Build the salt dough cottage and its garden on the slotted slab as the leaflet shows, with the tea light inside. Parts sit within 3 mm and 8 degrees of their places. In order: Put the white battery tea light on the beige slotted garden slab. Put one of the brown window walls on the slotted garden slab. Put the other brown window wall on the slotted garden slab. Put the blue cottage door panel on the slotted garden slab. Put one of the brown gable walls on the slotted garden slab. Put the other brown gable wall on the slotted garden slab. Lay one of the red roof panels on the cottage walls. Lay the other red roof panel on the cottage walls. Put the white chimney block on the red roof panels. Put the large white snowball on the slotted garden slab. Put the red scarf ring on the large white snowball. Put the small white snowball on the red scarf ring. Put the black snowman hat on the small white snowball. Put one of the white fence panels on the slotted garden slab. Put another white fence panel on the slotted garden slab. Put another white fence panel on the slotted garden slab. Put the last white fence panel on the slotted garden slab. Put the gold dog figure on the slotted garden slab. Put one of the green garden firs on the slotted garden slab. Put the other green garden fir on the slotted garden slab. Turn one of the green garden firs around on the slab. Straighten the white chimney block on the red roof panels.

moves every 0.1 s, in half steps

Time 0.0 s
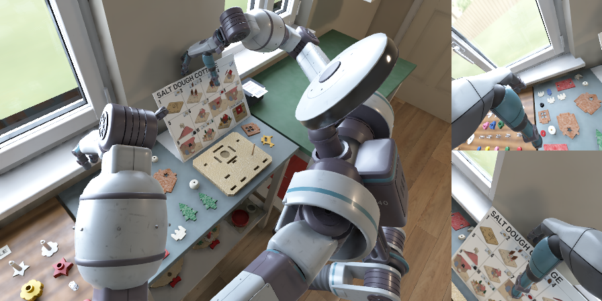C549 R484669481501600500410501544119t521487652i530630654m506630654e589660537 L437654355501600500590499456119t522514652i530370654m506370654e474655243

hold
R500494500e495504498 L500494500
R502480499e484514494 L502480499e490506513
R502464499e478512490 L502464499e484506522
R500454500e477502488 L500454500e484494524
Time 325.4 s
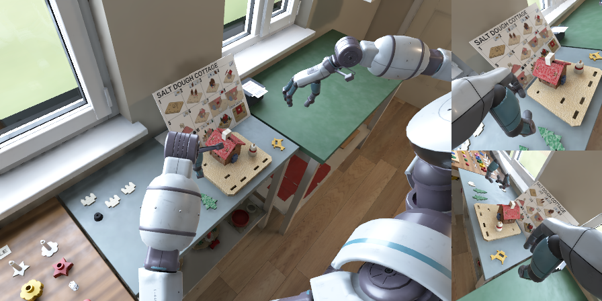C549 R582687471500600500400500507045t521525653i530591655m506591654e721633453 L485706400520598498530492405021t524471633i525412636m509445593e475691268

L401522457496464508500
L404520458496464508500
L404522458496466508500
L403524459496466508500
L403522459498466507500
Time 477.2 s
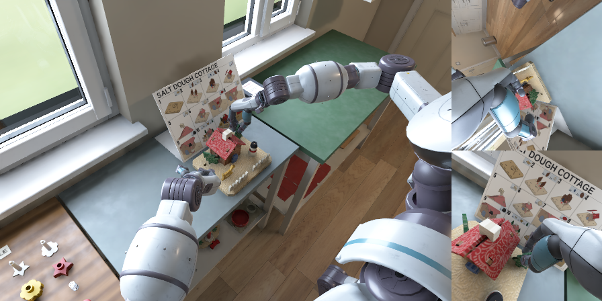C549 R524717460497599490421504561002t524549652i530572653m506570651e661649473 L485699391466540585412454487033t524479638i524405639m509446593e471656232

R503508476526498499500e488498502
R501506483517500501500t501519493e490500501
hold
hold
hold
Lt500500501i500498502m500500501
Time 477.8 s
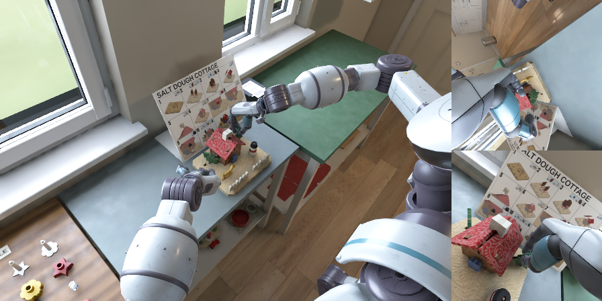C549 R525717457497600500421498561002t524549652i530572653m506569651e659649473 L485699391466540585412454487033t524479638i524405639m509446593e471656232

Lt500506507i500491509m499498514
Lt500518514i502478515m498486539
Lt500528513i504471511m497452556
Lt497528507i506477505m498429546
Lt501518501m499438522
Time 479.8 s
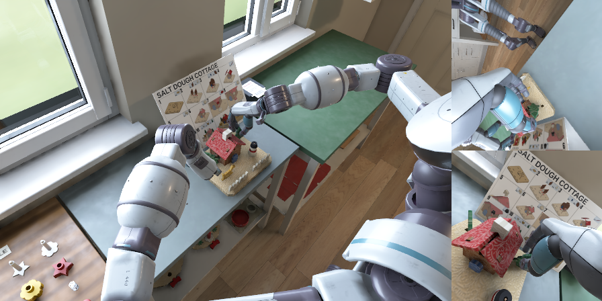C549 R524715456496600502422496562018t523539653i530578654m506577653e659649473 L488700403493569572426448542055t521481653i530405655m506407654e462655268

R510454502500496500500i500500501 L505500530475526511500t500491500i500511500m500511500e492476590
R528452505500492500500m500501501 L506502532474526509500t500491500i500511500m500511500
R554456512499484498500t499499501 L507500533474526509500t500491500i500511500m500505500
R576462519499478498500e594466491 L509502532475526511500t500490500i500506500m500505500
R592466525499474498500e612464484 L509500532475526511500t500501500i500502500m500501500
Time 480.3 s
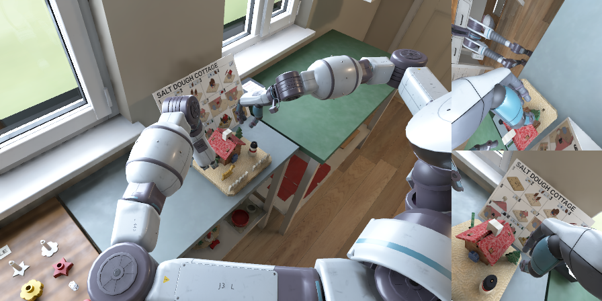C549 R532705458497600502417496555021t522537653i530579655m506578654e671642472 L490700410502581558441454567028t522469653i530420655m506420654e461650291

R599466524499472498500 L507502530475526511500t500497499i500503499m500504499
R599466524497470497500 L506502532475526511500t500499500i500501500m500501500
R597464525497470497500 L507502533475526511500t500495500i500501500
R596466524497470497500 L507504533474526509500
R597468525499472498500 L509504532475526511500i500502500m500501500e526466590
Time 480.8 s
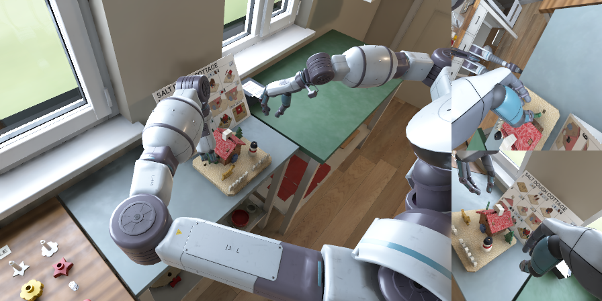C549 R556696464498600501405498532021t521537654i530578655m506579654e700636465 L492701417506592538464467587021t522464653i530422655m506422654e466645315

R594468525499472498500 L509504532475526511500t500495499i500505499m500502499e529452588
R594466525497472497500 L510504531476524509500t499500500i500501500m500501500e532446585
R581470521497476497500 L509510529479522510500t500499500i500498500m500499500e534450578
R558480516497482497500 L507518523481520508500t500501501e534454568
R533490509499490498500 L506522516487514506500e527464551
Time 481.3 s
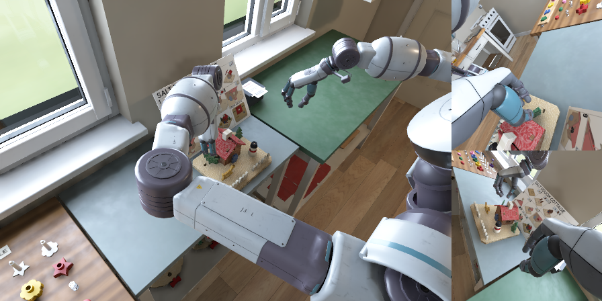C549 R579688470499600500400499510021t521537654i530578655m506579654e719634454 L494703424505599517486484598018t521461653i530423654m506423654e474633335

R514498504499496498500 L501524507e513480525
L498518501e504494507
Le500498500
L500502500
R500500500
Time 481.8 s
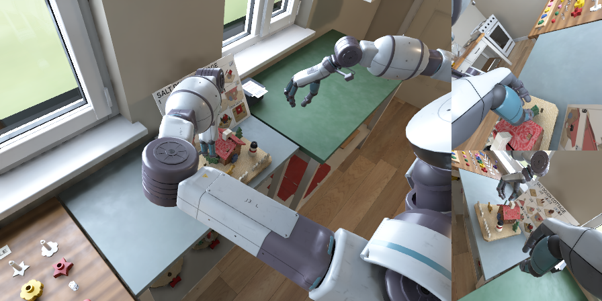C549 R582687471500600499400500507021t521537654i530578655m506579654e720634454 L494707425504599512491488599019t521462654i530422654m506422654e476630338

hold
hold
hold
hold
L498504501497500500500
L497510505494500500500
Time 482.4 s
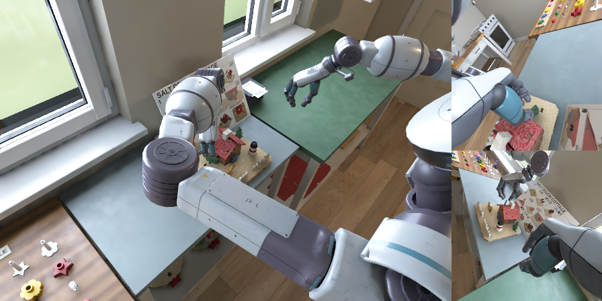C549 R582687470500600499400500507021t521537654i530578655m506579654e720634454 L494707425504599512491489599019t521462654i530422654m506422654e476630339

L497520505493500498500
L498526504494500500500
L498528501
L500526500
L502528499
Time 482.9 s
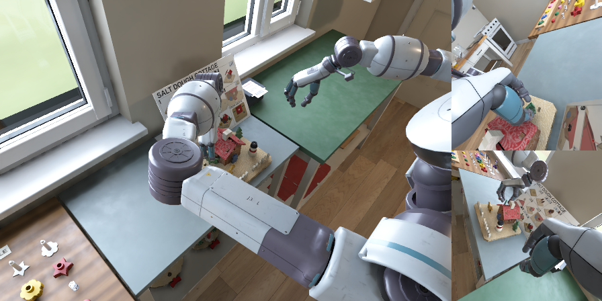C549 R582687471500600499400500507021t521537654i530578655m506579654e720634454 L493713425504600508491493599019t521462654i530422654m506422654e478634342

L502526499e501508502
L503520500
L501512502
hold
L499502498
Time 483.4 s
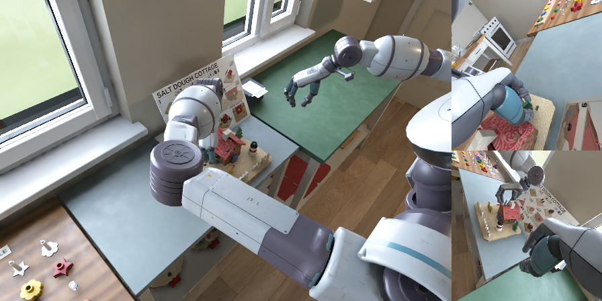C549 R582687471500600499400500507021t521537654i530578655m506579654e720634454 L494718425504600508491492599019t521462654i530422655m506422654e478636342

hold
hold
hold
L500498500
L501496502
hold
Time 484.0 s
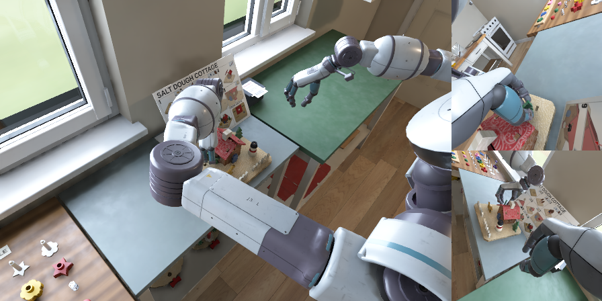C549 R582687471500600499400500507021t521537654i530578655m506579654e720634454 L494717425504600508491492599019t521462654i530422654m506422654e478636342

hold
hold
Lt503480495i500514496m500513494
Lt504476493
Lt504477492i500513495m501513493
Lt504475489i500513495m501512493
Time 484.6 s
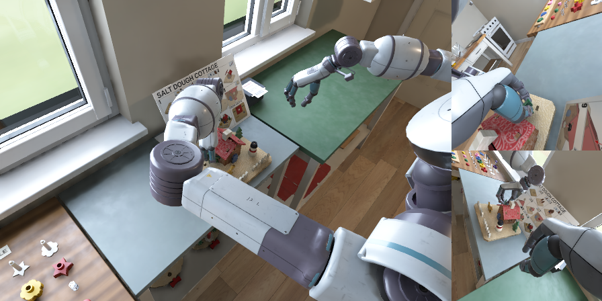C549 R582687471500600499400500507021t521537654i530578655m506579654e720634454 L494717425504600508491492599002t524452652i530428653m506430651e478636342

Lt503475488
Lm501511494
Lt502476489i499514494
Li499513495
hold
hold
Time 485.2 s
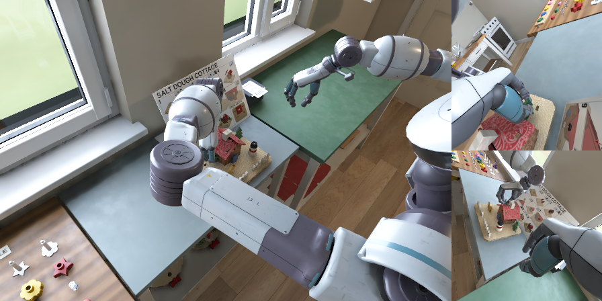C549 R582687471500600499400500507021t521537654i530578655m506579654e720634454 L494717425504600508491492599001t525451651i531428653m507431650e478636342

L497498497t497497500i499501500m499494504
L496494495t499487496i499507498m499497503
L488492489t500479492i499513495m499501500
L481492484i499513495m500507497
L476488478t502480492i499514495m500509496
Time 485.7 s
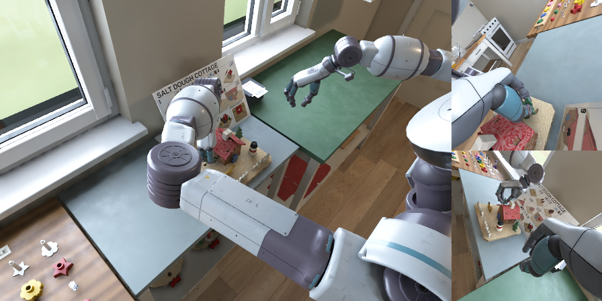C549 R582687471500600499400500507021t521537654i530578655m506579654e720634454 L492716423504600508491492599002t523450651i530427653m506426653e477636340

L478482477
L479470476e485476473
L485460476e487468475
L489458481501494502500
L497464487504486502500
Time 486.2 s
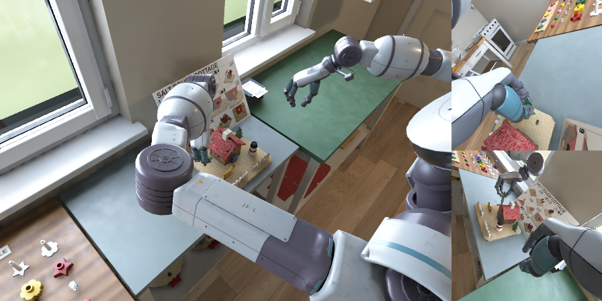C549 R582687471500600499400500507021t521537654i530578655m506579654e720633454 L487708418503600509489492599002t523450651i530427654m505427653e473630333

L501476492507476505500
L502486496509470508500
L503492497511466509500
L503494497512464508500e488492473
L504494499511464507500
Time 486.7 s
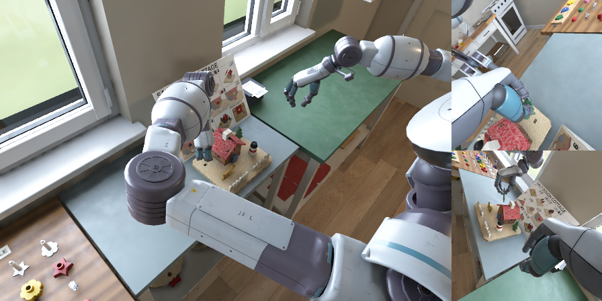C549 R582687471500600499400500507021t521537654i530578655m506579654e720633454 L487704417493598517465482592002t523450651i530427654m505427653e470628326

L502494499511464507500
L503496500511464507500
L503494500511464504500
L503494500510462502500e490496472
L503494500510462502500
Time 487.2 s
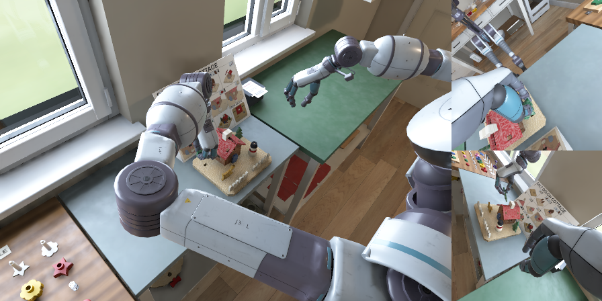C549 R582687471500600499400500507021t521537654i530578655m506579654e720633454 L487703417481596522438471573002t523450651i530427654m505427653e467628320

L503494500510462502500t503480492m501509496
L503494500508462501500
L503496500507462499500
L501496502507462499500e492500475
L501498502509462498500
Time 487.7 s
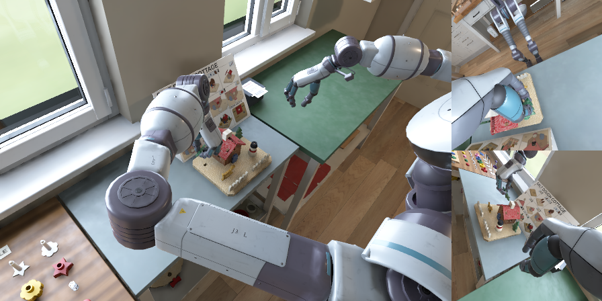C549 R582687471500600499400500507021t521537654i530578655m506579654e720634454 L488702417472594520418466546002t523450652i530427654m506428652e465628314

L503498500507462496500e492496472
L503498500507462496500
L501496502507462496500
L501500502508464494500
L498498501508464494500
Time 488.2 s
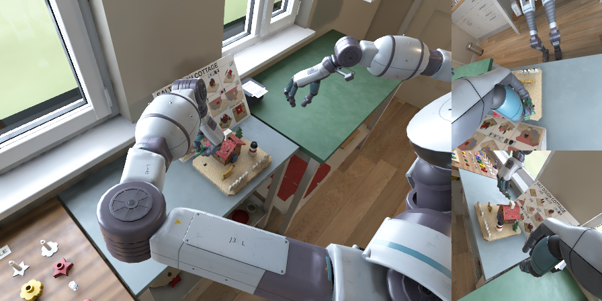C549 R582687471500600499400500507021t521537654i530578655m506579654e720633454 L488701417468594515407466513002t524450652i530427654m506428652e463629307

L500500500506462492500e494500474
L501500502506462492500
L501498502506462492500
L501500502505464490500
L498498501505464490500
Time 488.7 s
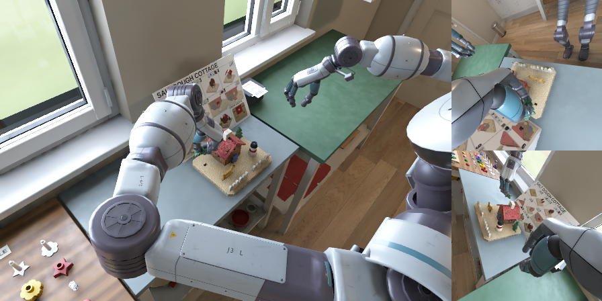C549 R582687471500600499400500507021t521537654i530578655m506579654e720633454 L488701417470595510406472482002t524450652i530427654m506428652e462629301

L498500501507464489500e494502468
L500498500507462489500
L500500500505466488500i499513495m501509495
L500500500504478492500
hold
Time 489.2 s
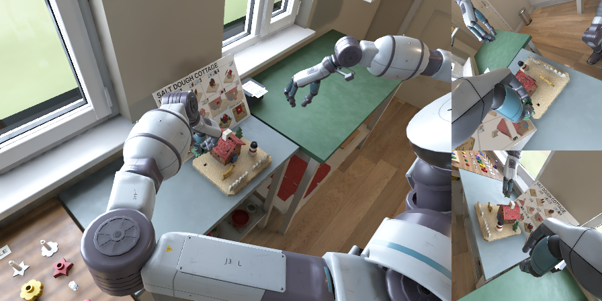C549 R582687471500600499400500507021t521537654i530578655m506579654e720634454 L489701417476597505414482452002t524450652i529427654m506429652e461631295

hold
hold
L498498501503486495500
L498498501505472490500
L497500500507464486500e497500471
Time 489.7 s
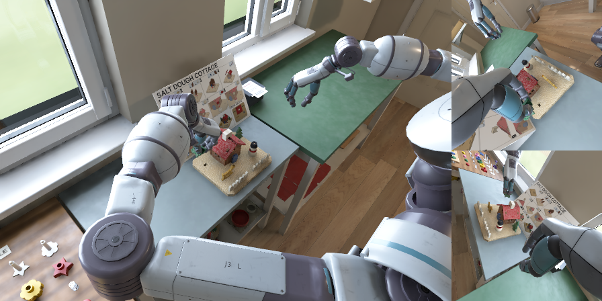C549 R582687471500600499400500507021t521537654i530578655m506579654e720634454 L489701418478598505418485445002t524450652i529427654m506429652e460631292

L500498500506464485500
L499498498507464484500
L500500500507466484500
L497502500507466484500
L497500500506466482500e498500470
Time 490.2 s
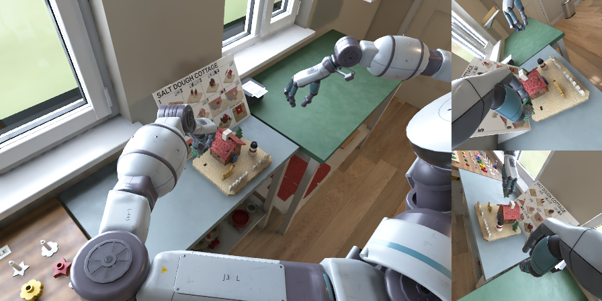C549 R582687471500600499400500507021t521537654i530578655m506579654e720633454 L489701418492600505441499419002t524450652i529427654m506429652e460632284

L497500500507466481500
L499498498507466481500
L499500498507466481500
L497502497507468481500
L497502497509468479500
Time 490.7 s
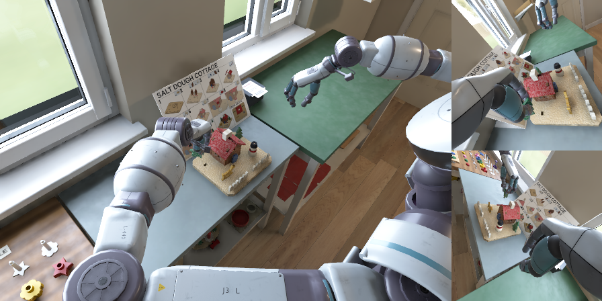C549 R582687471500600499400500507021t521537654i530578655m506579654e720634454 L489701418506599510469512406002t524450652i529427654m506429652e460634276

L499502498509468479500e501500470
L499504498509468479500
L500504497510470478500t502481493i500513496
L499508496510470478500
L497506497510470478500
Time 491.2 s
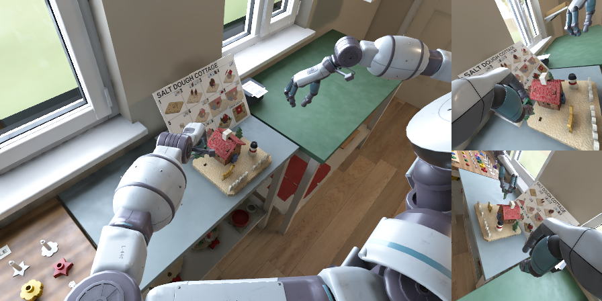C549 R582687471500600499400500507021t521537654i530578655m506579654e720634454 L489702418519596521497522402002t524450652i529427654m506429651e460635269

L497506497512470477500
L499508496512472477500
L499510496511472475500
L497508497512472474500
L499510496513472476500
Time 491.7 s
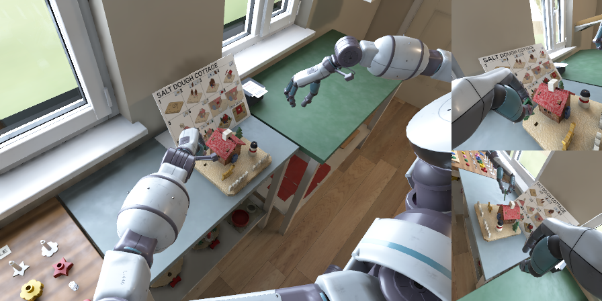C549 R582687471500600499400500507021t521537654i530578655m506579654e720634454 L489703418532587538530528409002t524451652i529427654m506429651e461645261

L499510496515474474500
L499512496515474474500
L500514497515476474500
L502516499515476474500
L503520500515478477500
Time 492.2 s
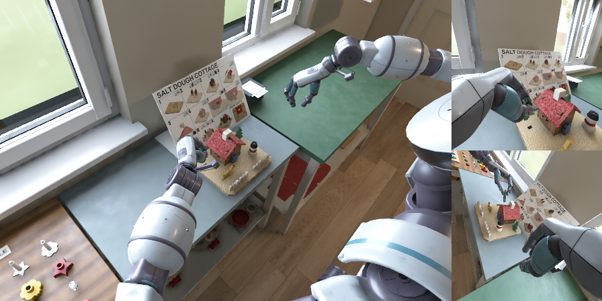C549 R582687471500600499400500507021t521537654i530578655m506579654e720634454 L489706418540574554554529421002t524451652i529427654m506429651e467665252

L505530503513482481500
L508536509510488487500e526568497
L507536512505494493500
L507528512
L505516509
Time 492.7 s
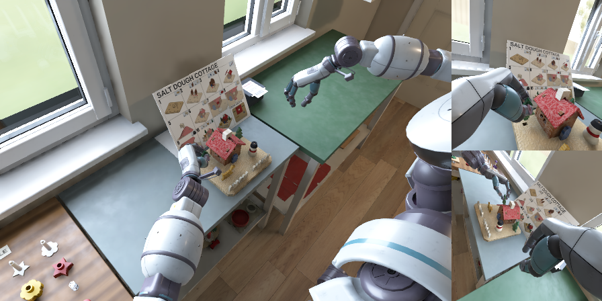C549 R582687471500600499400500507021t521537654i530578655m506579654e720633454 L491713420542564564566528430002t524451652i529427654m506429651e472680252

L503506503500498500500m500509495
hold
hold
hold
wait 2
L500506497503502500500
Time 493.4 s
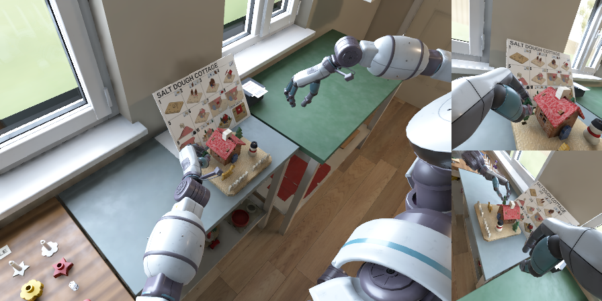C549 R582687471500600499400500507021t521537654i530578655m506579654e720633454 L492714421541564565566528431002t524451652i529427654m506430651e473681252

L499512496506504500500
L499516496
L500514497504502502500
L502510499
L500508500
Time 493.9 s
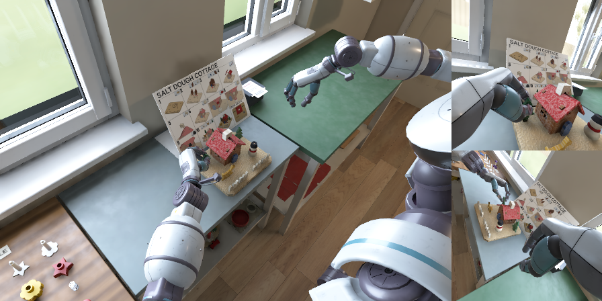C549 R582687471500600499400500507021t521537654i530578655m506579654e720634454 L492717420542562566565531430002t524451652i529427654m506430651e474684251

hold
hold
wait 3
L501502502
L501498502
L503498500498500501500
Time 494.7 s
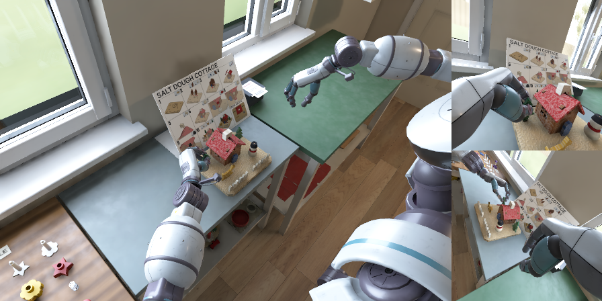C549 R582687471500600499400500507021t521537654i530578655m506579654e720634454 L492717420542562566565531430002t524451652i529427654m506430651e474684251

L503500497
hold
L505502496
L505500496
L503502495t500481492
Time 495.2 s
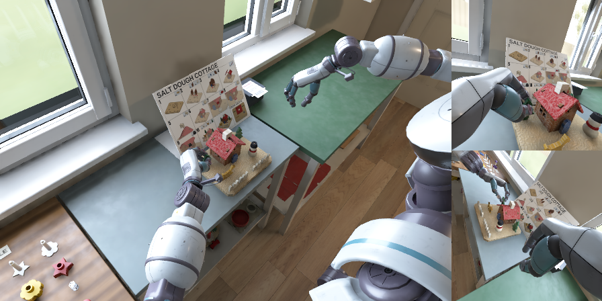C549 R582687471500600499400500507021t521537654i530578655m506579654e720633454 L493717419542563566564531430002t524451652i529427654m506430651e475684250

L500502494
L498502494
L494502500497500497500
L493502504493500495500
L496502508487500498500
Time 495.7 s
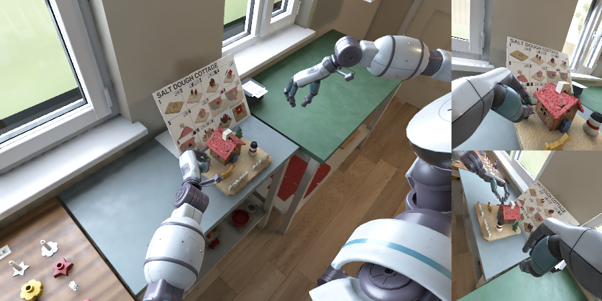C549 R582687471500600499400500507021t521537654i530578655m506579654e720633454 L492718419543563565565529429002t523451652i529428654m506430651e474682250

L500500513483498501500
L503500516481498503500
L503500516479498502500
L500500518474498501500e473454546
L500500521474500501500e474452553
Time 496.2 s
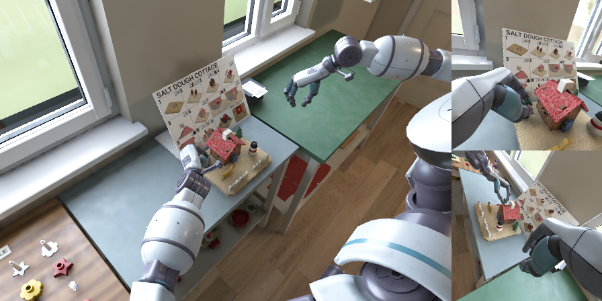C549 R582687470500600499400500507021t521537654i530578655m506579654e720634454 L492718422541574554566517427002t523451652i529428654m506430651e468674259

L497502515482500500500
hold
hold
hold
L498502504497500500500t500490497i500506498m500504498
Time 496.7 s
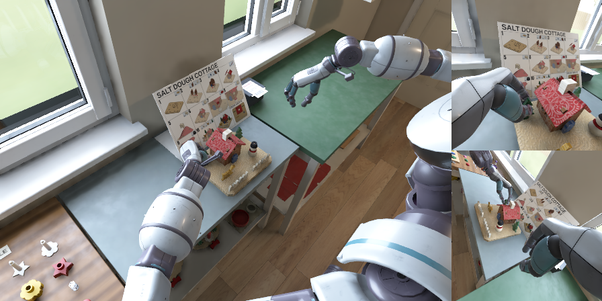C549 R582687470500600499400500507021t521537654i530578655m506579654e720634454 L492718423541578547566510426002t524451652i529428654m506430651e466670264

L498500507494500500500t501500500i500501500m500501500
L497500505494500500500t500501500i500499500m500499500
hold
Lt499500500i500499500m500499500
Lt499501500i500499500m500498500
